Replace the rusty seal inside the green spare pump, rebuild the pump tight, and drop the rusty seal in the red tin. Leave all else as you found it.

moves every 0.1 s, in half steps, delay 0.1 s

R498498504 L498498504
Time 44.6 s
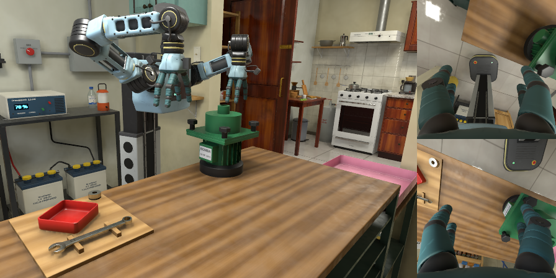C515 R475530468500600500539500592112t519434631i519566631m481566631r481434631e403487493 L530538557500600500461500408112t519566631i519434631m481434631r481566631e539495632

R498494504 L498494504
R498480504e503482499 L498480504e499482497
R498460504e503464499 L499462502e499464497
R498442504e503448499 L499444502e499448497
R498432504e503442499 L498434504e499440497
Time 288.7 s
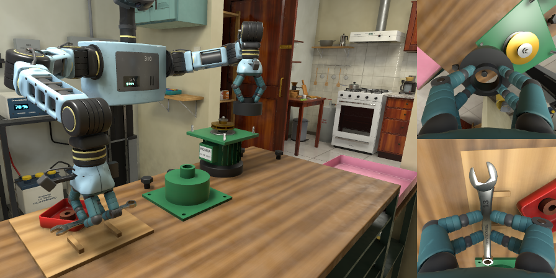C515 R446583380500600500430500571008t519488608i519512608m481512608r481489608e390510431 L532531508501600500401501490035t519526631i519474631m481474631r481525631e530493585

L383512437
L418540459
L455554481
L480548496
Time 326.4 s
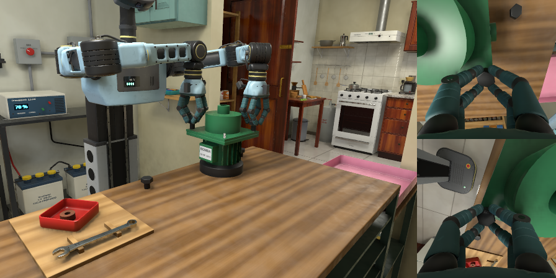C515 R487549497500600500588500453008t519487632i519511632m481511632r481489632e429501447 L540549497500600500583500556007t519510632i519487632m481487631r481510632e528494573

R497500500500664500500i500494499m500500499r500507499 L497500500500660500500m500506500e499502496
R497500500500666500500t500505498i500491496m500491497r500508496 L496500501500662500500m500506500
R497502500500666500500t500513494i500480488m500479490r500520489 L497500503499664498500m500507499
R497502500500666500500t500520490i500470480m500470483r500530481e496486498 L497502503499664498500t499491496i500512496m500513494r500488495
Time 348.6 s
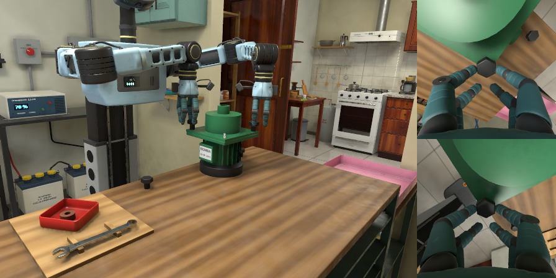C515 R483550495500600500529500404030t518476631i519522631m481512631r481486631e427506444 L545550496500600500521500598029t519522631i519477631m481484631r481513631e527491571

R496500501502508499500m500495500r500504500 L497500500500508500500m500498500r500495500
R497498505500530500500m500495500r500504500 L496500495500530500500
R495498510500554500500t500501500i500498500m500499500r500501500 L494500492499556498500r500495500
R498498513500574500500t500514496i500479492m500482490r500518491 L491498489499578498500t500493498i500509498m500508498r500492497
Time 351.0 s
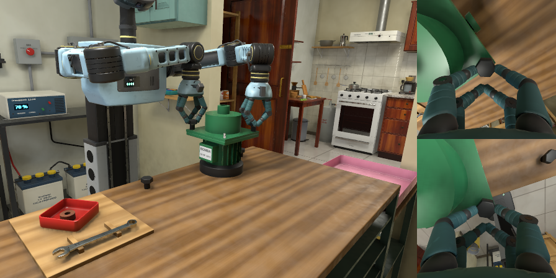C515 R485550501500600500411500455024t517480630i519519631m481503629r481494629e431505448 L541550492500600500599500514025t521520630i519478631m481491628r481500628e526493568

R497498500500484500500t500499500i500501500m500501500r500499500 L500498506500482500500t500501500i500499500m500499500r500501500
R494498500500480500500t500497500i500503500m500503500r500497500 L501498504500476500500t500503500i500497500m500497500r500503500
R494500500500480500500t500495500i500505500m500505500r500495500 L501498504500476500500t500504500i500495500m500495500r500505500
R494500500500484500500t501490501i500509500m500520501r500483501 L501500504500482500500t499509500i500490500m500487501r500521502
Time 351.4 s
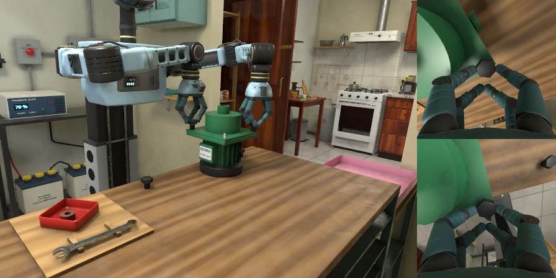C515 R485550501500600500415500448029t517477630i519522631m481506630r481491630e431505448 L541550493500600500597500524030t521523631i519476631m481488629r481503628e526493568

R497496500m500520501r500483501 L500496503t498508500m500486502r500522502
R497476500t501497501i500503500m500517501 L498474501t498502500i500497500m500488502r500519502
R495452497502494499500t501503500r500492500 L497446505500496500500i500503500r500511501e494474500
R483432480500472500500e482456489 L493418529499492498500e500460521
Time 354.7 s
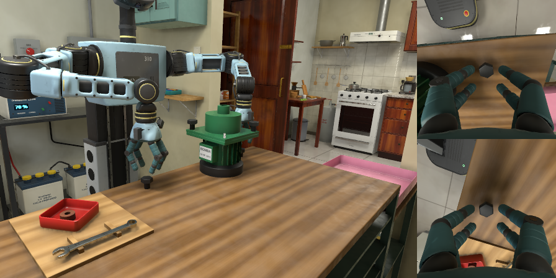C515 R456578453500600500594500466038t518474631i519527631m481527631r481473631e383515431 L535578537500600500576500565038t519527631i519473631m481473631r481526631e527502611

R497550500t500503500i500496500m500496500r500504500 L498550501500488500500i500501500m500501500r500499500
R498538501500496500500t500508498i500488496m500488497r500512497 L498538501t500492498i500513496m500513496r500487496
Rt500501500i500499500m500498500r500502500 L498522501t500498500i500502500m500502500r500499500
Rt500509497i500486495m500487496r500513496 Lt500489497i500517494m500517494r500482494
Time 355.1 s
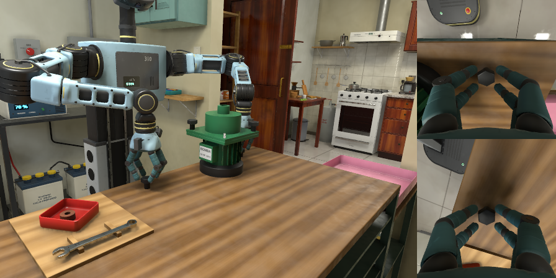C515 R456586453500600500595500470025t518479631i519520631m481521631r481479630e383517432 L535585537500600500571500571027t519522630i519478630m481479630r481521631e528504609

Rt500497501i500504501m500504501r500497501 Lt500502502i500496502m500496502r500504502
Ri500504501
Lt500505502i500491503r500510503
Rt500503501i500499502m500498502r500501502 Lt500496500i500502501m500502501r500498501
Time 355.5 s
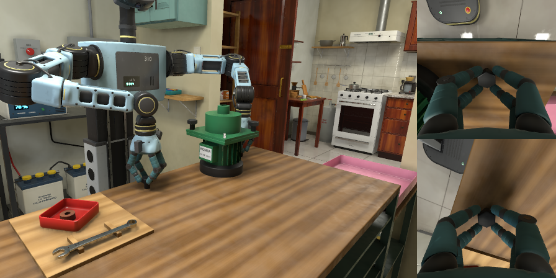C515 R456587453500600500596500471019t518481630i519517629m481517630r481483630e384518432 L535587537500600500570500571019t519519631i519484630m481484630r481516630e528505609

Ri500497501m500497501 Li500504500m500504500r500496500
Rm500496500 L498498501500498500500m500505500
Rt500505500i500495500m500495500r500505500 Lt500495500i500504500m500505500r500495500
Rt500505500i500495500m500495500r500506500 Lt500496500i500504500m500504500r500495500
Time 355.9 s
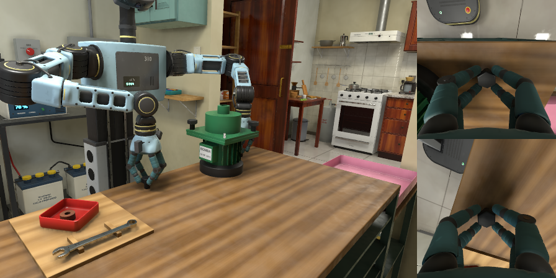C515 R456587453500600500596500471017t518484631i519517631m481517631r481483631e384518432 L535587537500600500570500571015t519515631i519484631m481484631r481516631e528505609

Rt500505500i500495500m500495500r500506500 Lt500496500i500504500m500505500
Rt500505500i500495500m500495500r500506500 Lt500495500i500504500m500505500r500495500
Rt500506500i500495500m500495500r500506500 Lt500495500i500504500m500505500r500495500
Rt500506500i500499500m500494500r500501500 Lt500495500i500499500m500506500r500500499
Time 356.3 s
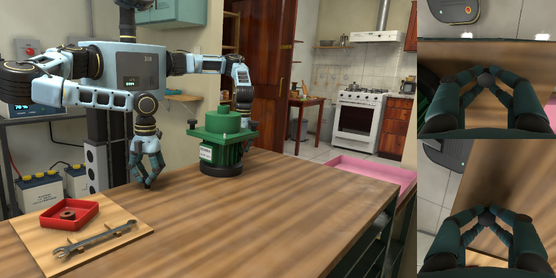C515 R456587453500600500596500471008t518489631i519512631m481513631r481488632e384518432 L535587537500600500570500572008t519512631i519487631m481488631r481512631e528505609

Rt500506499i500500499m500493499r500500499 Lt500494500i500499500m500507500r500501500
Ri500500499m500492499 Lt500497499i500502499m500504499r500497499
Ri500493497m500494497r500507497 Lt499495497i500508497m500507496r500491497
R498496501t500506497i500490497m500491496r500511497 L498498501t499495497i500509497m500508495
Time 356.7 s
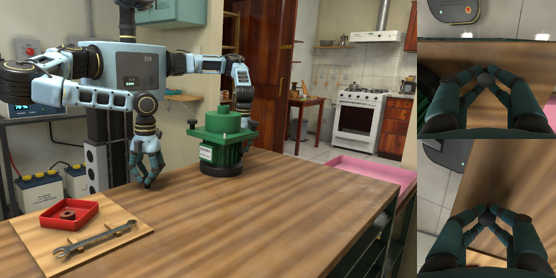C515 R456587453500600500596500471005t519492632i519513632m481511632r481488632e384518432 L535586537500600500570500572006t520509632i519486631m481490633r481512631e528505609

R500476503i500490497r500510497 L497478500t499494497i500509497m500509496r500491497
R508452504 L496450498
R539426512 L490408495
R575410520500502500500 L484372490500498497500e495460507
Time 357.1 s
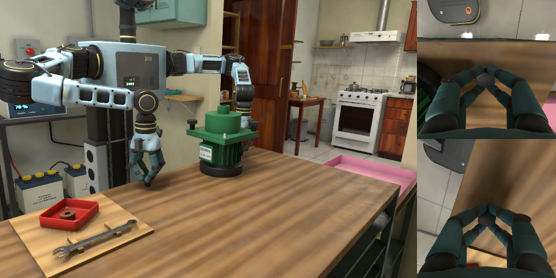C515 R457584453500600500596500471002t519493631i519511631m481510632r481491631e384517432 L535584537500600500570500572004t519508631i519488631m481490632r481509631e528504610

R607402530 L470352481502494499500e497452497
R623400534 L460344471502490499500e500446484
R630400536 L445348460501486502500e503446466
R633400536 L432352450501484502500e503438451
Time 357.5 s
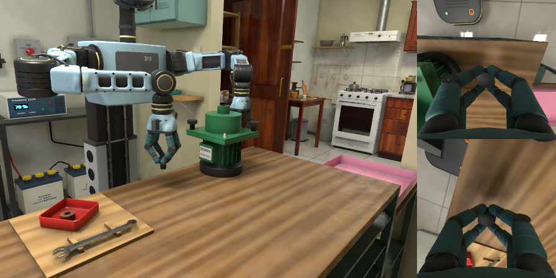C515 R470570457500600500595500470002t520493631i519511631m481510632r481491631e398513432 L532563535501600500568500573004t519508631i519488631m481490632r481509631e527498611

R632400538 L422360443500482500500
R632400538 L420374442500482500500
R632402538499502498500 L434424453500486500500
R628406536 L452478468500490503500
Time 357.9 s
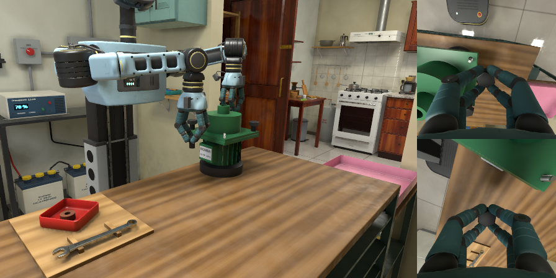C515 R491555462499600500595501470002t520493631i519511631m481510632r481491631e419507439 L521542526501600500561499579004t519508631i519488631m481490632r481509631e527488603

R608422532 L472510482500494503500
R582440525
R547464515
R521480506
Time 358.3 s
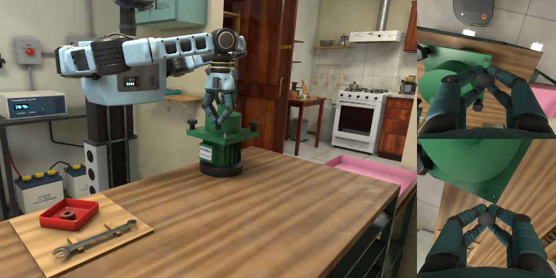C515 R510542467499600500595501469002t520493631i519511631m481510632r481491631e436499453 L516539522500600500557500582004t519508631i519488631m481490632r481509631e528486598

hold
R499496498500500497500 L496498498
hold
R497500500
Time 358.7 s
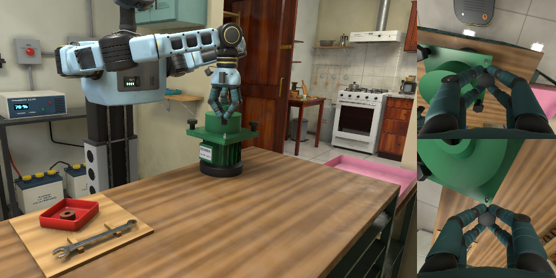C515 R513539468500600500595500469002t520493631i519511631m481510632r481491631e438498456 L515539522500600500557500582004t519508631i519488631m481490632r481509631e528486598

hold
hold
hold
hold
R496498498
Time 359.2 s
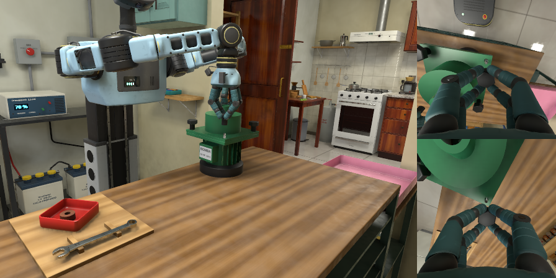C515 R513539468500600500595500469002t520493631i519511631m481510632r481491631e438498456 L516539522500600500557500582004t519508631i519488631m481490632r481509631e528486598

R495498497
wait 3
R496500501
hold
hold
R500508513 L490508506
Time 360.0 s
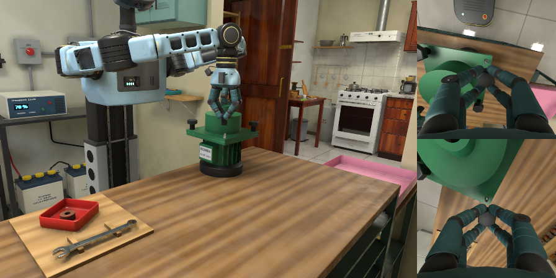C515 R513539468500600500595500469002t520493631i519511631m481510632r481491631e438498455 L516539522500600500557500582004t519508631i519488631m481490632r481509631e528486598

R501516523 L485516510
R502524524 L483524511
R500526518 L487526509
R501526510 L491524505
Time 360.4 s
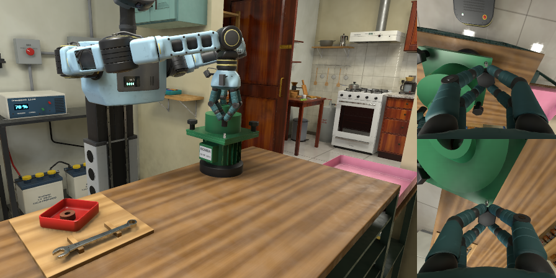C515 R513541470500600500595500469002t520493631i519511631m481510632r481491631e438499456 L514541523500600500557500582004t519508631i519488631m481490632r481509631e528487598

R498524504 L494522502
R497520500 L496520501
R496516498 L496516501
R497512500 L497512500
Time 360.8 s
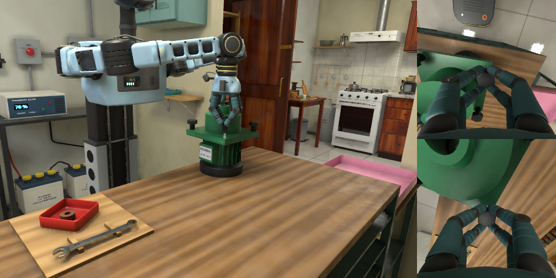C515 R514545471500600500595500469002t520493631i519511631m481510632r481491631e439501456 L514545524500600500557500582004t519508631i519488631m481490632r481509631e528488599

R496508501 L497508500
R496506501
hold
hold
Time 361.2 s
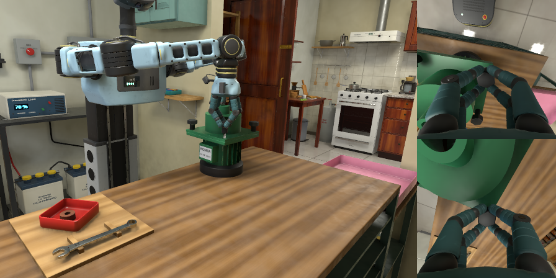C515 R513546471500600500595500469002t520493631i519511631m481510632r481491631e439501456 L513547524500600500557500582004t519508631i519488631m481490632r481509631e528489599

hold
R499504498
R502502499
R501502502
R500502503
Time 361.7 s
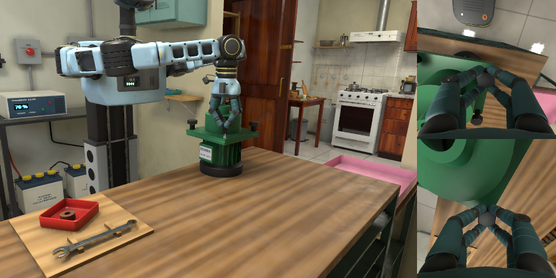C515 R514547471500600500595500469002t520493631i519511631m481510632r481491631e439501456 L513547524500600500557500582004t519508631i519488631m481490632r481509631e528489599

R495502504
R494502505
R491502502
R492502499
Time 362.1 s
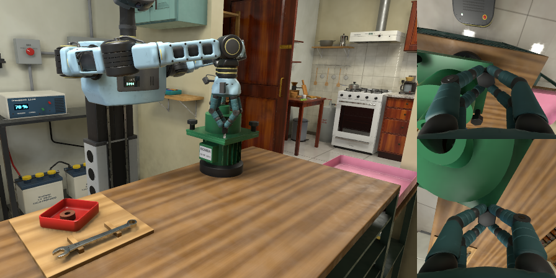C515 R514546471500600500595500469002t520493631i519511631m481510632r481491631e439501456 L514547524500600500557500582003t519508631i519488631m481490632r481509631e528489599

R492502496
R493502495
R496502495
R499502496
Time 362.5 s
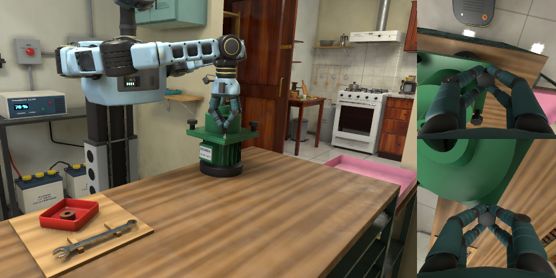C515 R513546471500600500595500469002t520493631i519511631m481510632r481491631e438501455 L514547524500600500557500582003t519508631i519488631m481490632r481509631e528489599

R502502499
R503502500
R500504503
R497506503
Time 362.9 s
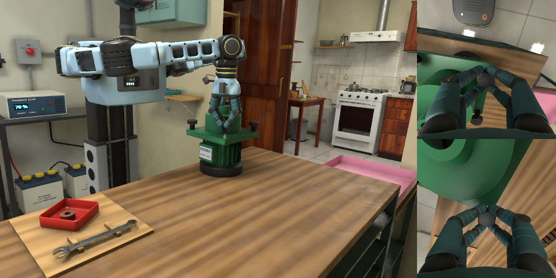C515 R514546471500600500595500469002t520493631i519511631m481510632r481491631e439501456 L514547524500600500557500582003t519508631i519488631m481490632r481509631e528489599

hold
hold
hold
hold
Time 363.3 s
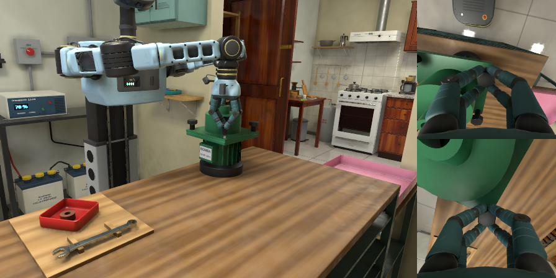C515 R514547471500600500595500469002t520493631i519511631m481510632r481491631e439502456 L514547524500600500557500582003t519508631i519488631m481490632r481509631e528489599

hold
R497504503t499509496i500485494m500485493r500514494 L497504500t499490496i500515494m500516493r500486494
R497510503t499514493i500478489m500478488r500521489 L497510500t499484492i500525487m500526486r500476487
R497514503t499515492i500477488m500477487r500523488 L496514501t499479488i500531481m500532479r500470480
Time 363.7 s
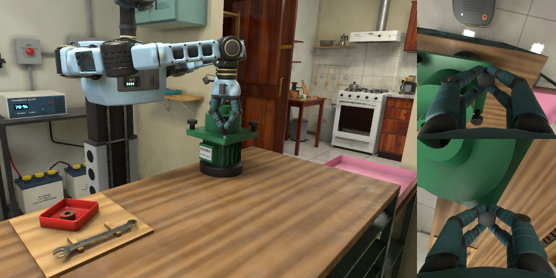C515 R514547471500600500595500469001t520493631i519510631m481510632r481491631e439502456 L514547524500600500557500582003t519508631i519489631m481490632r481508631e528489599

R496514501500506500500t499516491i500475486m500475485r500525485 L496514501500506500500
R496510501500532500500t499518490i500472483m500472483r500528483 L497510503500532500500r500471481
R497506503500566500500t499519489i500470481m500470481r500530481 L498506501500564500500m500529481
R495500504502606499500 L497502503500604500500t499483490
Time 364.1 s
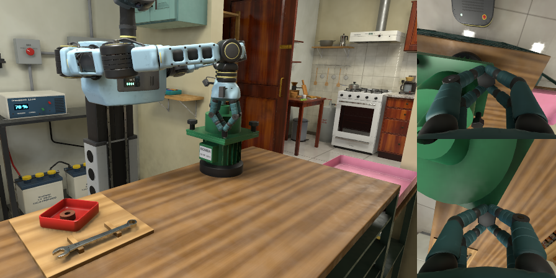C515 R513550471500600500594500465000t520496630i519509631m481508631r481493631e438503455 L514550524500600500560500580000t520505629i519491630m481493631r481507630e529490599

R497500503500636500500 L497502503500632500500e502506496
R497500503500654500500r500529481 L497502503502650499500
R497500503500662500500 L497502503502658499500
R497500503500666500500 L497502503502662499500
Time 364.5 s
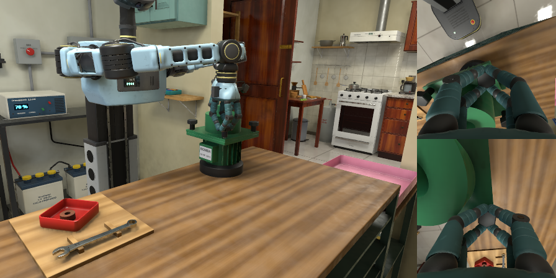C515 R513550471500600500556500417000t520496630i519509631m481508631r481493631e438503455 L513550524500600500595500531000t520504629i519491630m481493631r481507630e529491599

R497500503502666499500 L497502503502662499500e502508496
R497500503502666499500 L497502503500664500500
R497502503500666500500 L497502503500664500500
R495502504501668502500 L498502504502664499500
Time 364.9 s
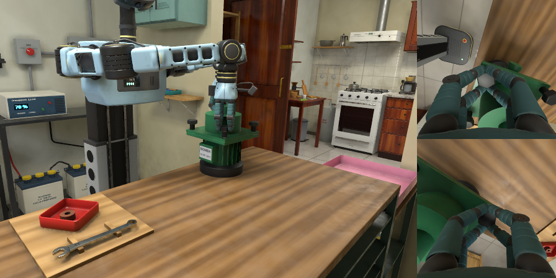C515 R514550471501600500471500404000t520496630i519509631m481508631r481493631e438503455 L513550524500600500585500448000t520504629i519491630m481493631r481507630e529492599

R495500504501668502500 L498502504502662499500e502506496
R495500504502668499500 L500502503502662499500
R495500504500666500500 L500502503502662499500
R495502504500666500500 L500502503500662500500
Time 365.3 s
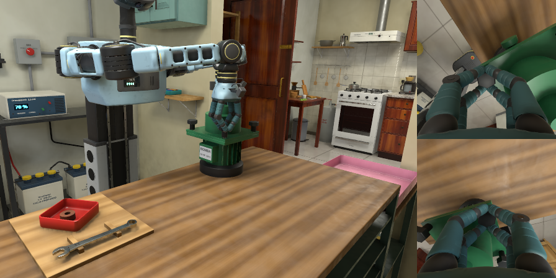C515 R514550471500600500407500462000t520496630i519509631m481507631r481493631e439503456 L513550524500600500515500401000t520504629i519491630m481494631r481507630e529494598

R495502504503666500500 L500502503500664500500
R495502504503666500500 L500502503500664500500e501506502
R495500504503668500500 L500502503500664500500
R495502504501668502500 L498502501500662500500
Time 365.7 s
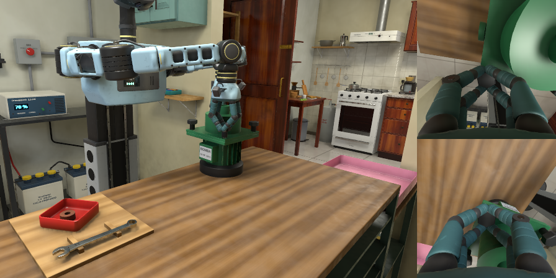C515 R514550471501600500412501548000t520496630i519509631m481507631r481493631e438504456 L513550524500600501434500425000t520504629i519491630m481493631r481507630e530495598

R495502504501668502500e504512502 L498502501500662500500
R495502504502666499500 L498502501500662500500
R495502504502666499500 L498502501500664500500e502508499
R495500504502666499500 L498502501500664500500
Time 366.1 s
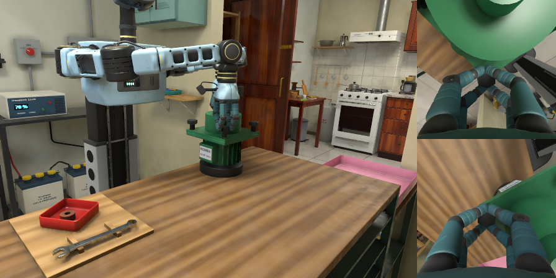C515 R514550471500600500482500598000t520496630i519508630m481507631r481493631e439505456 L513550524500600501400500502000t520504629i519491630m481493631r481507630e530496598

R495500504503664500500 L498502501500664500500
R497502505503650500500 L498502501500662500500e501506502
R497502505502628499500 L498502501500660500500
R497500505500586500500 L498502501501646502500
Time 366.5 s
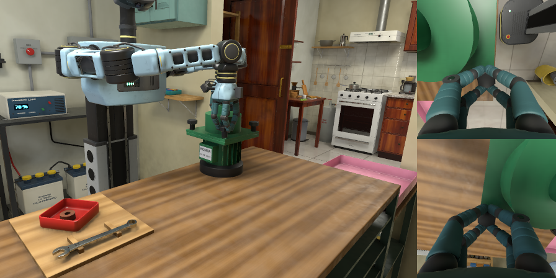C515 R514550471500600500564500577000t520496630i519508631m481507631r481493631e439506456 L513550524501600500437500578000t520504629i519491630m481493631r481507630e530497598

R497500505500548500500 L498502501501624502500
L498502501501584502500
L498502501500548500500
hold
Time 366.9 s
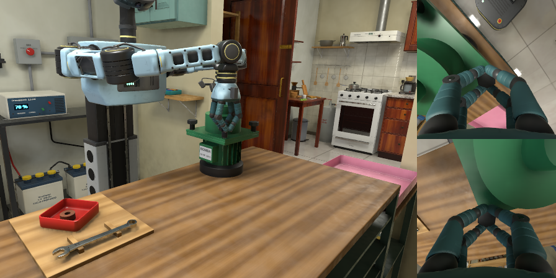C515 R514550471500600500587500548000t520496630i519508631m481507631r481493631e439506456 L513550524500600500502500600000t520504629i519491630m481494630r481507630e530498598

hold
hold
hold
R497492505t499517490i500471482m500472482r500529481 L497492503i500528483
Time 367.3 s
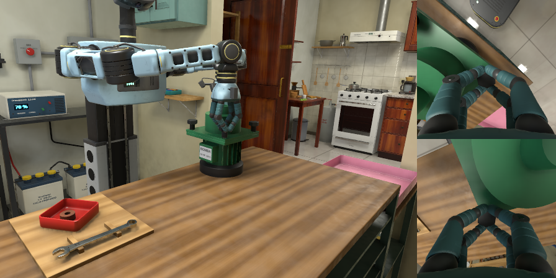C515 R514550471500600500588500548000t520496630i519508631m481507631r481493631e439506456 L514550524501600500511500599000t520504629i519491630m481494630r481507630e530498598

R497482505500494500500t499510494i500479488m500480488r500521488 L497482503500492500500t499490495i500520489m500519488r500480488
R497474505500458500500t499496499i500496497m500497497r500503497 L497474503500458500500t499504500i500504497m500502497r500497497e499484498
R495468504500414500500t499486501i500509500m500510500r500490500 L496468501500414500500t499514501i500492500m500489500r500510500e499478498
R494468505499374498500t499485501i500511500m500513500r500489500 L496468501499374498500t499515502i500490501m500487501r500512501
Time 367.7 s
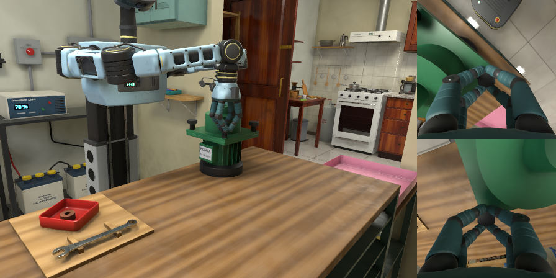C515 R514549471500600500583500556000t520493630i519509630m481507630r481490631e439506456 L514549524500600500501500600001t520507630i519490630m481492630r481508630e530498598

R493476504499352498500t499486501i500512501m500514501r500489500 L497478503499350498500t499513501i500489501m500486501r500513501
R494494500500342500500t499495501i500506501m500507501r500494500 L498494501500340500500t499505501i500494501m500493501r500507501
R499502496498336501500r500498500 L502500496498336501500t499500500i500498500m500498500r500502500e499492498
R500502497498334501500 L500500497498334501500
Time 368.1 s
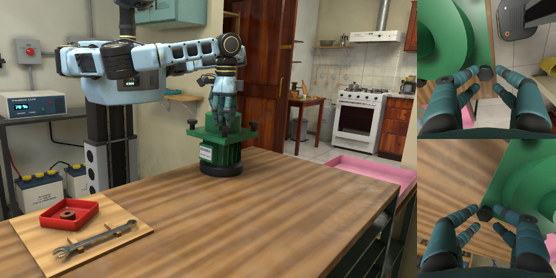C515 R513545471500600500520500598024t519479631i519520631m481520631r481480631e439503456 L513545524500600500430500572024t519521631i519480631m481480631r481520631e530495598

R499500498499334498500t500501500m500499500 L497500500500334500500m500501500
R496498501499334498500 L494498502500334500500
R494498500499334498500 L494498502500334500500e497486497
R496498498498334501500 L497498500499334498500
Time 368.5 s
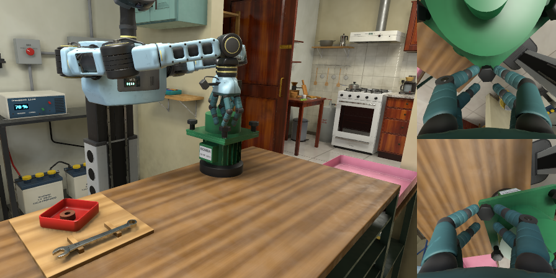C515 R514546471500600500436500577023t519480631i519520631m481519631r481480631e439503456 L514546524500600500400500491022t518519631i519481631m481481631r481519631e529494598

R497500500498334501500 L499498498499334498500
R497500500498334501500 L499498498499334498500
R497500500500334500500 L497500500500334500500
R497498500500334500500 L496500501500334500500e499492498
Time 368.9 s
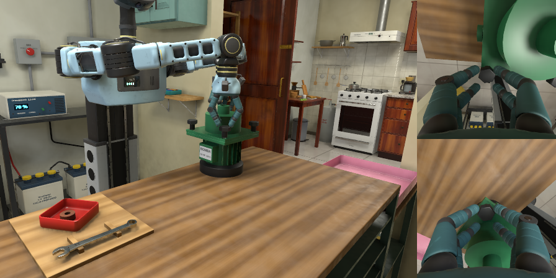C515 R514546471500600500400500499023t519480631i519520631m481519631r481480631e439502456 L514546524500600500444500417022t518519631i519481631m481481631r481519631e529492599

R497498500500334500500 L496500501500334500500
R497498500499334498500 L497498500500334500500
R494498500499334498500 L497498500500334500500e497486497
R494498500500334500500 L497498500500334500500
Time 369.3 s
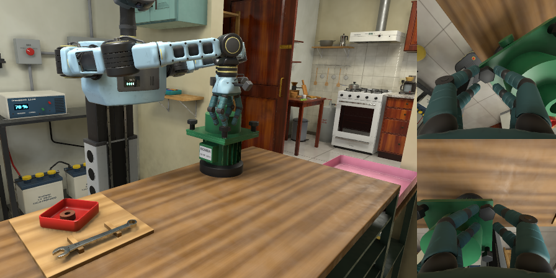C515 R514546471500600500438500421023t519480631i519520631m481519631r481480631e439501456 L514546524500600500530500405022t518519631i519481631m481481631r481519631e529491599

R496500498500334500500 L497498500500334500500
R497500500500334500500 L496498498500334500500
R497500500500334500500 L497500500500334500500e497486500
R497502500500340500500 L497502500500340500500
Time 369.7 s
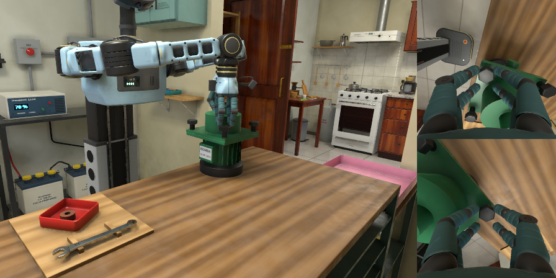C515 R514546471500600500522500403023t519480631i519520631m481519631r481480631e439501456 L514546524500600500593500463022t518519631i519481631m481481631r481519631e528489599

R497506500500354500500 L497508500500354500500
R497516500500396500500 L497516500500396500500
R496522501500440500500 L496524501500440500500
R496520501 L496520501
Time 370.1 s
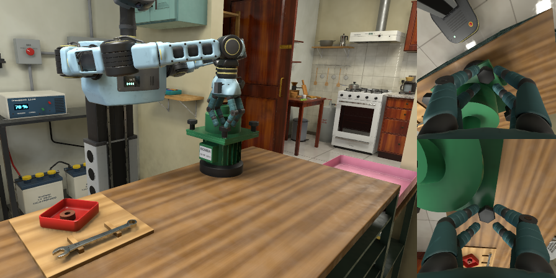C515 R514547471500600500581500442023t519480631i519520631m481519631r481480631e439501456 L514547524500600500594500535022t518519631i519481631m481481631r481519631e528488599

hold
hold
L497500500
R497500500
hold
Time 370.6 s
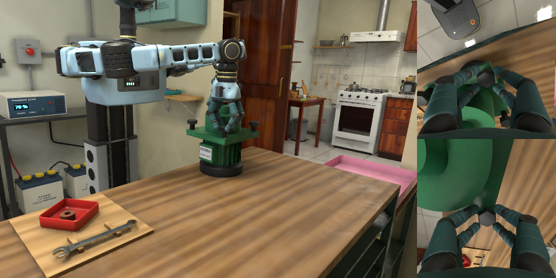C515 R513549471500600500585500447023t519480631i519520631m481519631r481480631e439503456 L513549524500600500591500541022t518519631i519481631m481481631r481519631e528489599

hold
R497498500500502500500t500506500i500495500m500495500r500505500 L497498500500498500500t500495500i500504500m500505500r500495500
R496498501500504500500 L497498500500496500500
R496498501500506500500i500495500m500495500r500505500 L497498500500494500500t500495500i500504500m500505500r500495500
R496498501499514498500t500506500i500495500m500495500r500505500 L497498500500502500500t500495500i500504500m500505500r500495500
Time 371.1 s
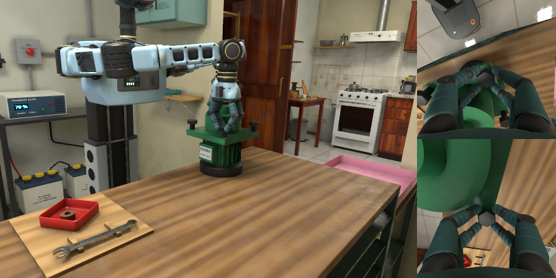C515 R514549471500600500585500447015t519485631i519516631m481516631r481484631e439503456 L514549524500600500591500542015t518515631i519484631m481484631r481516631e528489599

R496500498499546498500t500506500i500495500m500495500r500505500 L497500500502540499500t500495500i500504500m500505500r500495500
R496500498500584500500t500506500i500495500m500499500r500505500 L497500500502586499500t500495500i500504500m500505500r500495500
R497500500502622499500t500506500i500495500m500501500r500505500 L496500501500628500500t500494500i500505500m500506500r500495500e500504494
R497500500502646499500t500501500i500494500r500506500 L497500500500650500500t500494500i500499500m500506500r500499500
